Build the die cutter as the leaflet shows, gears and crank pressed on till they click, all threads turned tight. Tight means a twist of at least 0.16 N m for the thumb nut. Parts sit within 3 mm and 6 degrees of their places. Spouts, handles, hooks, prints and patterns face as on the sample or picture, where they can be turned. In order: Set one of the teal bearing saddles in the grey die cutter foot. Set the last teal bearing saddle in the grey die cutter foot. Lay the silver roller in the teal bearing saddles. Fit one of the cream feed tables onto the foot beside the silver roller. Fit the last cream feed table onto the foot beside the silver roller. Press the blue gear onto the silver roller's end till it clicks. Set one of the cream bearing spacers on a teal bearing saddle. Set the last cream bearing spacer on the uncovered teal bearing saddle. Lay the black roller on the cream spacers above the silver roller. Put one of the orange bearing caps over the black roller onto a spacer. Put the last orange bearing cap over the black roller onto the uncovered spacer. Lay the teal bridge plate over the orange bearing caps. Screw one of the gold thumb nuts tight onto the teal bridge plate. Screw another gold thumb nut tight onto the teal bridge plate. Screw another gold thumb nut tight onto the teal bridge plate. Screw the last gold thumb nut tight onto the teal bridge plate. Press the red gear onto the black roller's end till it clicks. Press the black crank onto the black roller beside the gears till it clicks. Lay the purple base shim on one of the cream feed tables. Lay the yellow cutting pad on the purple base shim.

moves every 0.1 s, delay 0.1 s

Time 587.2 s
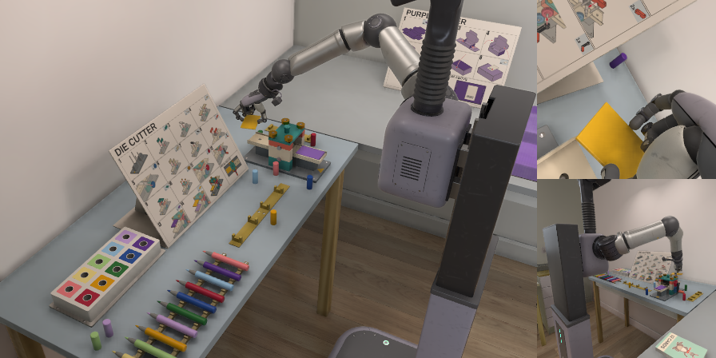C536 R487722630500600501401500517027t514513591i513567591m505538553r492536547e576644620

R540483473500476500500
R540485473500475500500
R540488473499475499500
R540490474499475499500
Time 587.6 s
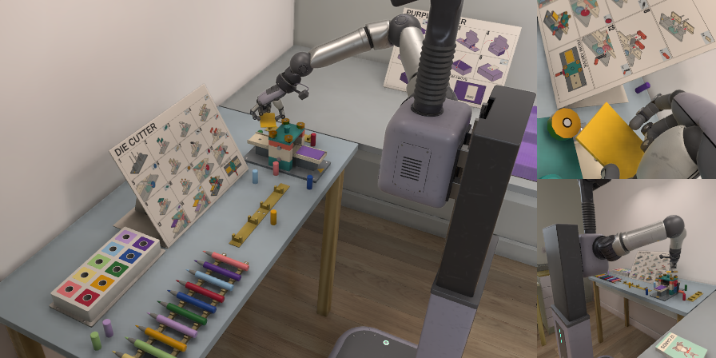C536 R500716622499600501401499489027t514513591i513567591m505538553r492536547e593647624

R540492474500476499500
R541494474500476499500
R542496473500476499500
R542499474499476499500
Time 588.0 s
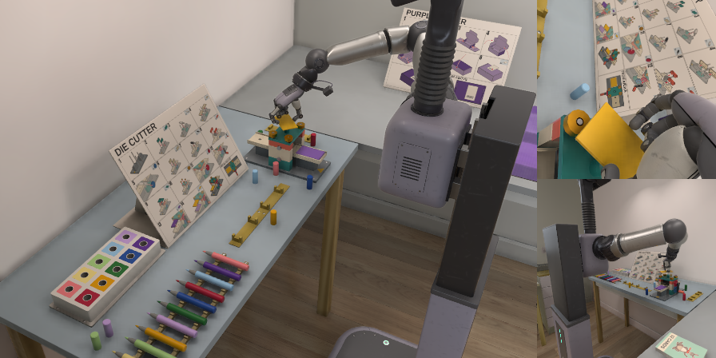C536 R513713613500600501408500462027t514513591i513567591m505538553r492536547e606653626

R543501474499476500500
R544507474500476499500
R542512476500476500500
R531524486500476499500
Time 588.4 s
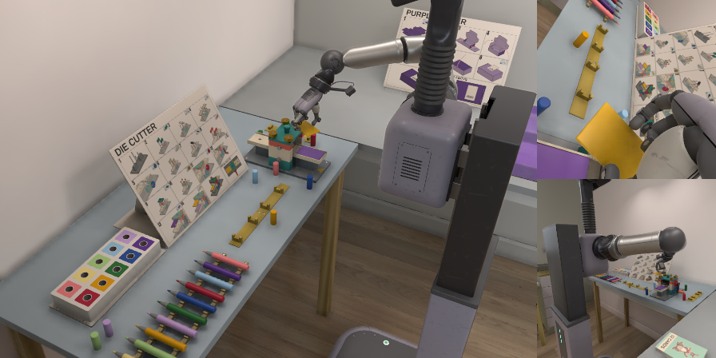C536 R526713606500600500420500441027t514513591i513567591m505538553r492536547e618661624

R516534498500477499500
R498537510500479499500
R485534517500481499500
R482527517500486500500
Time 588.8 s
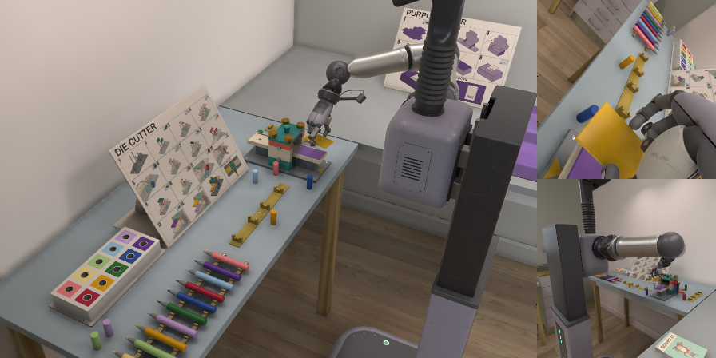C536 R536721602500600500439500421027t514513591i513567591m505538553r492536547e619663624

R485520513500490500500
R492511507
hold
hold
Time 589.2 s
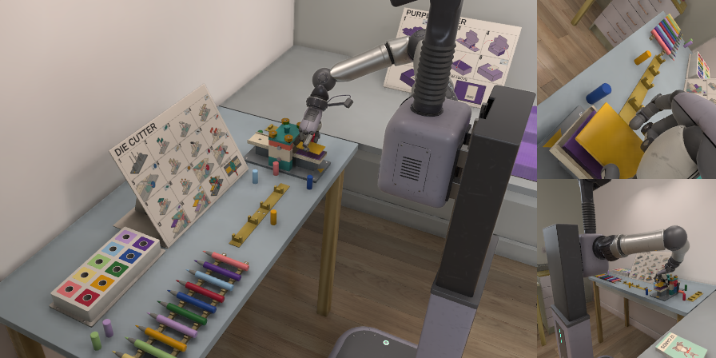C536 R530731608500600500453500412027t514513591i513567591m505538553r492536547e606658626

hold
hold
R500502499
R500504499
R501506499
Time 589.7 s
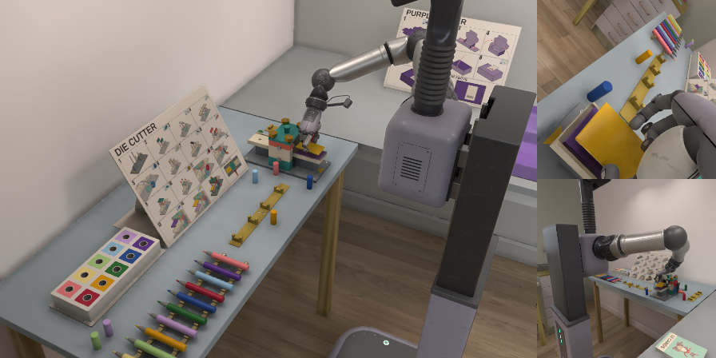C536 R530731608500600500453500412027t514513591i513567591m505538553r492536547e606658626

R500506499
R501506499
R500506499
R500506499500499500500e499506501
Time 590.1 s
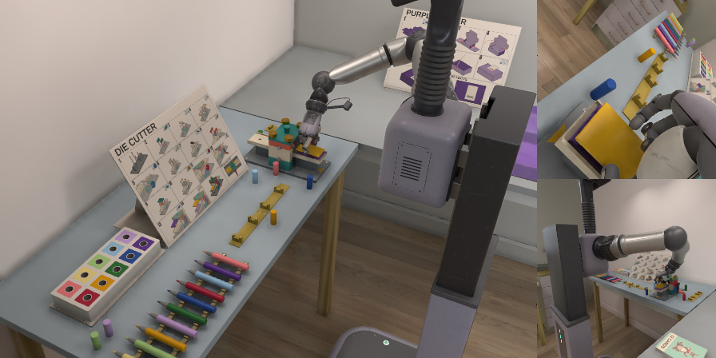C536 R530733608500600500453500412027t514513591i513567591m505538553r492536547e605658627

R500505499e499506501
R500504499e502503500
hold
R500499499
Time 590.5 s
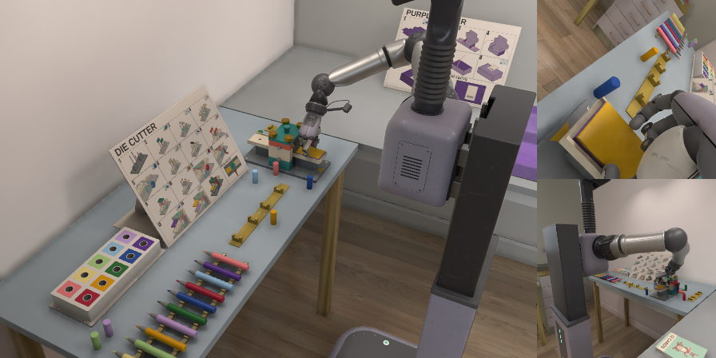C536 R530735608500600500454500411027t514513591i513567591m505538553r492536547e605660627

hold
hold
hold
hold
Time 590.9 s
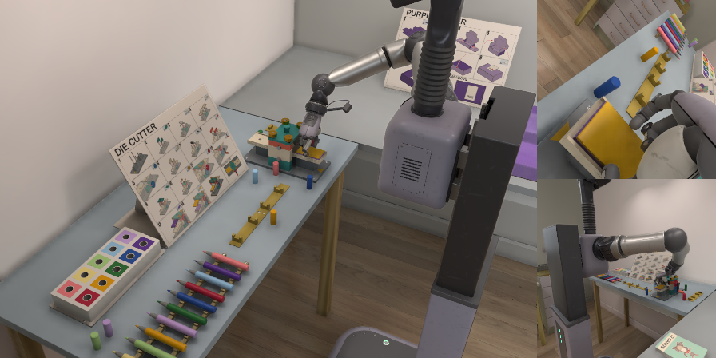C536 R531735608500600500454500411027t514513591i513567591m505538553r492536547e605660627

hold
R500498499t499504499i500496499
R500497499t500501500i500499500
Rt499499500i500501500
R500498499t499497501i500503501
Rt500496501i500504502
